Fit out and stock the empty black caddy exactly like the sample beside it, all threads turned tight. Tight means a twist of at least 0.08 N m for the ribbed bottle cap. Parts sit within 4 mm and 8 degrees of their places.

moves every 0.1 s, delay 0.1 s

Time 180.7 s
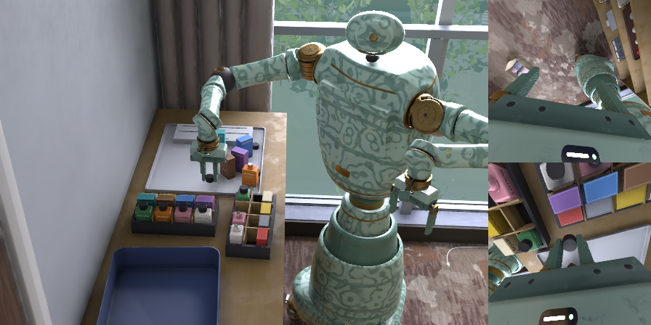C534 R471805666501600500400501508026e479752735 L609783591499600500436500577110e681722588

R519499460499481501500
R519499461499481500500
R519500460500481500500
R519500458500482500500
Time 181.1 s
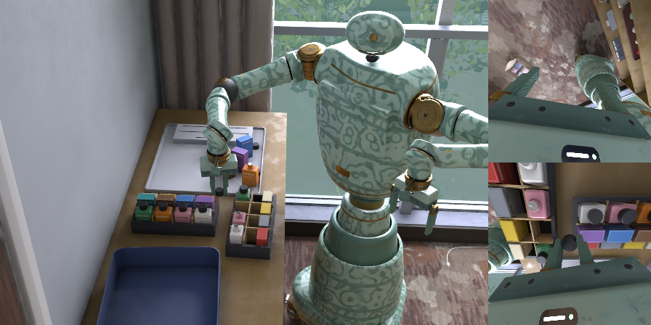C534 R478805650501600500402501482026e481753722 L609783591499600500436500577110e681722588

R521500455499484500500
R521500454499489501500
R520501456499493501500
R514507470
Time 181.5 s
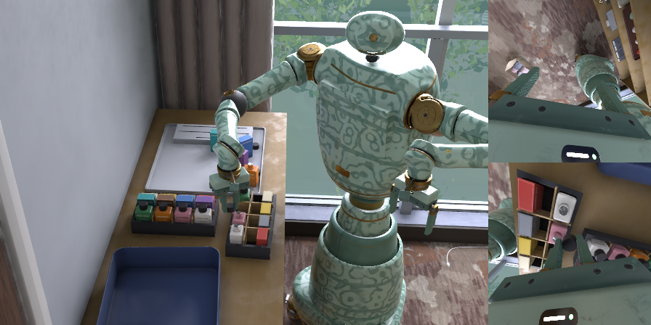C534 R486806630501600501409501459026e489754702 L609783591499600500436500577110e681722588

R508513484
R502510495500500500500
R500504499500500500500
R500500500
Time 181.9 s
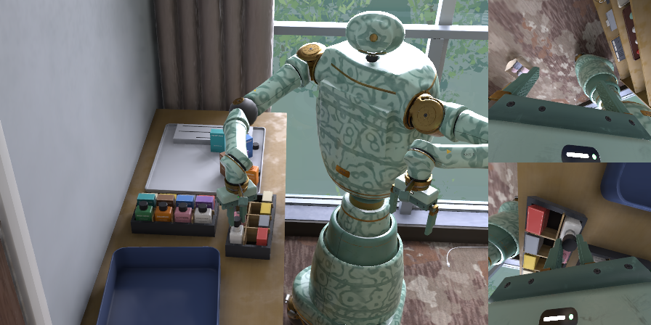C534 R490810621501600501410501457026e496755693 L609783591499600500436499577110e681722588

hold
hold
hold
R500502500
R501505500
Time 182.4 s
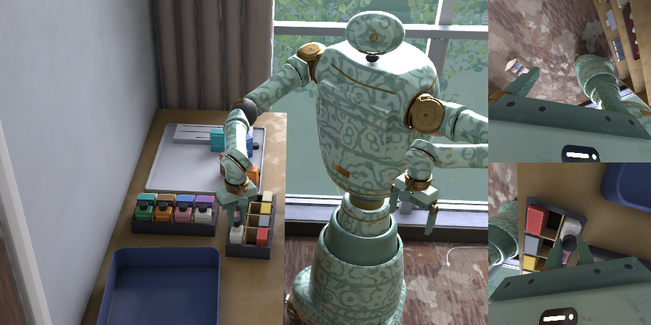C534 R490810621500600501410501457026e496755693 L609783591499600500436499577110e681722588

R501506500
R501505500
R501505500
R500505500
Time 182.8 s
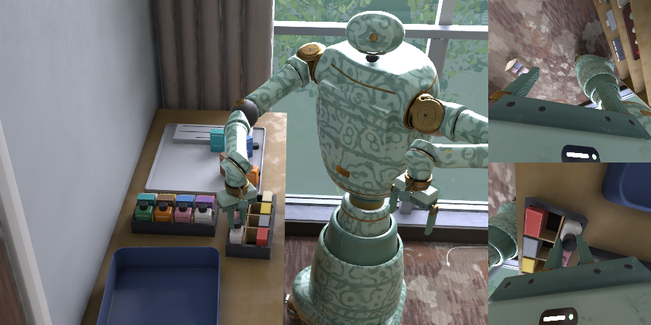C534 R490812621500600501410501457026e496756693 L609783591499600500436499577110e681722588

hold
R500501501
hold
hold
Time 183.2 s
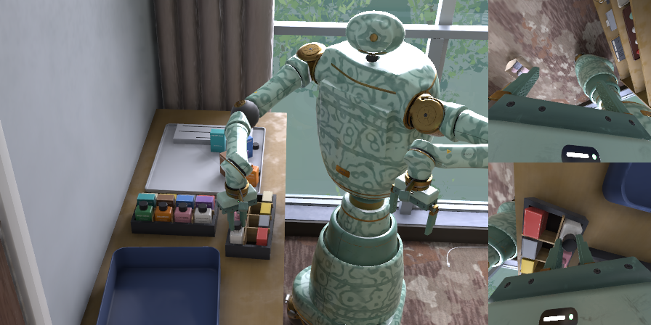C534 R490813621500600501410501457026e497757693 L609783591499600500436499577110e681722588

R500501501500521500500
R500501501500542500500
R500501501500550500500
R500501501500550500500
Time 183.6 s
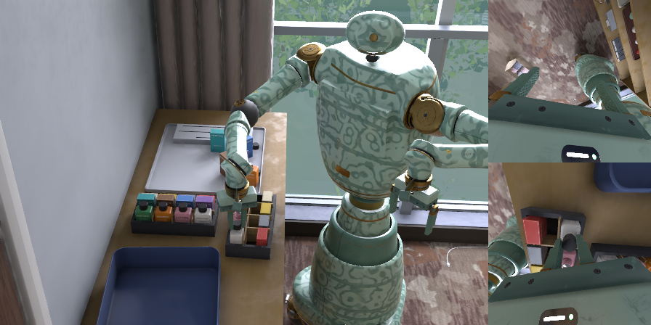C534 R490813621500600501400500496026e496756693 L609783591499600500436499577110e681722588

R500501500500550500500
R501501500500550500500
R501501501499550500500
R500501501499550500500
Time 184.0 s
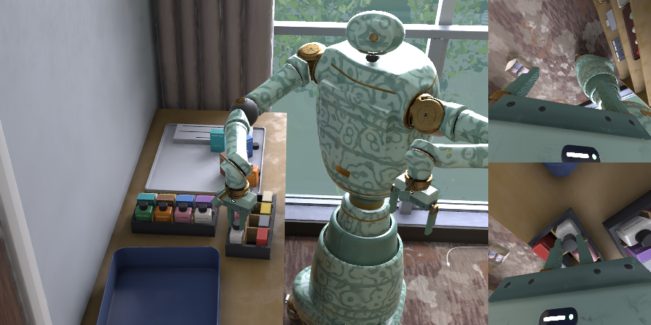C534 R490813621500600501424499565026e496754693 L609783591499600500436499577110e681722588

R500501500500551499500
R501501500500550499500
R501501500500551500500
R500501500499551500500
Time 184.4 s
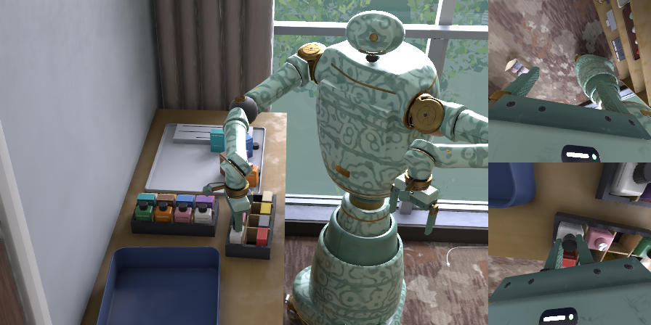C534 R490813621501600501480499598026e495752692 L609783591499600500436499577110e681722588

R500501500499550500500
R500501500500547500511
R501501500500529500500
hold
